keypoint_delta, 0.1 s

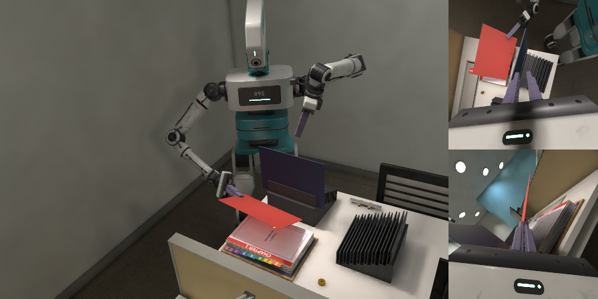R -38 1011 1329, 48 -14 -87, -33 89 -32, 0. L 224 721 1341, -30 95 8, 25 0 97, 19. Base. Camera 1891, -5 50 87, 99 11 0

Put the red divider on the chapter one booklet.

R500500473498512497504506502 L499500500501500500501500500 B500500500
